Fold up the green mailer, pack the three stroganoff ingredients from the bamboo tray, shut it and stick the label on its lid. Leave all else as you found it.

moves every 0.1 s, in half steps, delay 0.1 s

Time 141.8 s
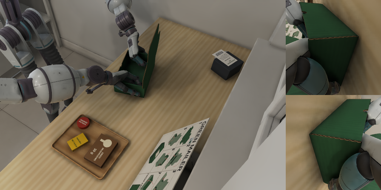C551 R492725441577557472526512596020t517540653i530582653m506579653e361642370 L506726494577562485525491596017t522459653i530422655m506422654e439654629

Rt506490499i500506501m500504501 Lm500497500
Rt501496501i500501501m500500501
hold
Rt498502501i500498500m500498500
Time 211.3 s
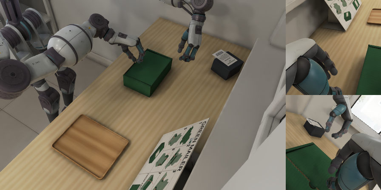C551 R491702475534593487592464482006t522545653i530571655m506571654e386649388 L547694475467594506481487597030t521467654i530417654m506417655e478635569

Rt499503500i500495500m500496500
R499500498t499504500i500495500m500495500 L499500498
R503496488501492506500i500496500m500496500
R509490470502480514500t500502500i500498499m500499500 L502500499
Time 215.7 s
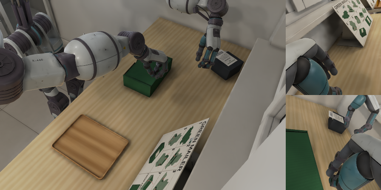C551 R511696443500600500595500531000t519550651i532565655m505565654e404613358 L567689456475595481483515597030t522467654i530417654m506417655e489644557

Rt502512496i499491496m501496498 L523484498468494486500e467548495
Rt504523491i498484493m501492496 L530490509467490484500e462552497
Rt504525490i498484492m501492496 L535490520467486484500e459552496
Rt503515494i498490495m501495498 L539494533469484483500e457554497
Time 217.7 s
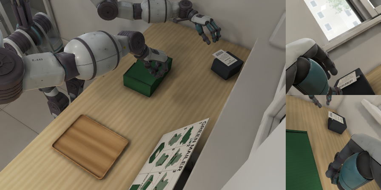C551 R511696443500600500595500531000t518557649i532561654m505565655e404613358 L593705516546567442458574552030t522467654i530417654m506417655e450681558

hold
hold
Rt501503499i499497499m500498499 L500500500
Rt503516495i498489496m500494498 L508516488
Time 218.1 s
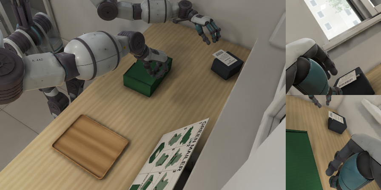C551 R511696443500600500595500531000t518550650i533565655m505566654e404613358 L593705516546567442458574553030t522467654i530417654m506417655e450682558

Rt505526490i498482492m501491496 L520542465497504499500
Rt504521491i498486493 L528548449
Rt502510496i497494497m501496498 L529530452500504500500
Rt500499500i497503501m501498499 L526508460
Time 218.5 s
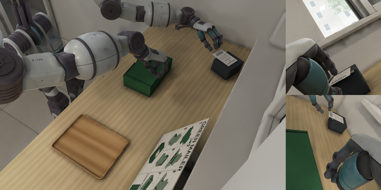C551 R511696443500600500595500531000t520561648i535556651m505564654e404613358 L598713507545566440460575553030t522467654i530417654m506417655e457677553

Rt500492503i498506503m500501500 L525498467
Rt500489503i499506503 L517500475
Rt500490503i500505503m500501501
Ri501505502
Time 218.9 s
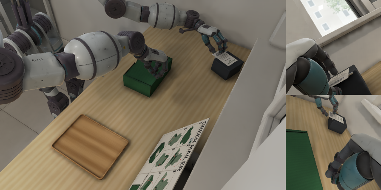C551 R511696443500600500595500531000t518558648i532560654m505565654e404613358 L602712502545566440460575553030t522467654i530417654m506417655e462673550

Rt500491503m500501501
hold
Rt501503499i499497499m500498499 Lt500496500i500503500m500504500
Rt503516495i498489495m501494497 Lt500495500i500504500m500505500
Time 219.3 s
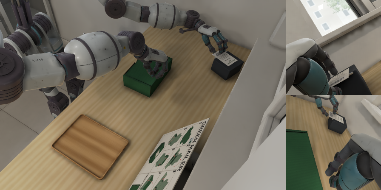C551 R511696443500600500595500531000t518550651i533565655m505566655e404613358 L602712503545567440460575553029t522466654i530417654m506418655e462673550

Rt505526490i498482492m501491495 Lt500494500i500504500m500505500
Rt504521491i498486493 Lt500495500i500504500m500505500
Rt502510496i496495498m501496498 Lt500495500i500504500m500505500
Rt501499500i497503501m501498499 Lt500495500i500504500m500505500
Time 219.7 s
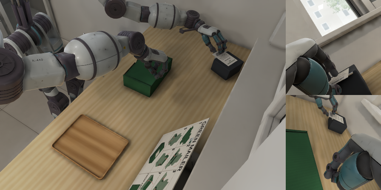C551 R511696443500600500595500531000t520561648i535556652m504564654e404613358 L602712502545567440460575553016t522460654i530422654m506424655e462673550

Rt500492502i497507503m501500500 Lt500495500i500504500m500505500
Rt500490503i499506502m500501500 Lt500495500i500504500m500505500
Rt500490503i500505502 Lt499495500i500504500m500506500
Rt500490503i501505502m499501501 Lt499495500i500505500m500506500
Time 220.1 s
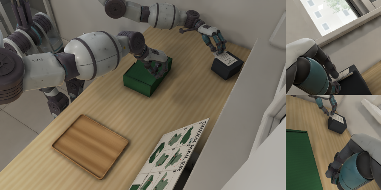C551 R511696443500600500595500531000t518559648i532560654m505565654e404613358 L602712503545567440460575553005t522454654i529427654m506430655e462674550

Rt500490502i502505502 Lt499494499i500505500m500501499
Ri502505502m500501501 Li500505500
Lt500497499i500501500m500503498
Rt501509497i499493497m501497498 Lt500495499i500502499m500506499
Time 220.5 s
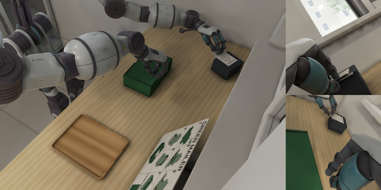C551 R511696443500600500595500531000t518549650i534566656m504566655e404613358 L602712503545566440460575553002t521452654i530431655m506430655e462674550

Rt503521493i498485493m501493496 Lt501492497i500504498m500506498
Rt505526490i497483491m501491495 Lt501489497i500506498m500506498
Rt504518493i497490495m501493496 Li500506498
Rt502507498i497499500m501495498 Lt501491497m500506498
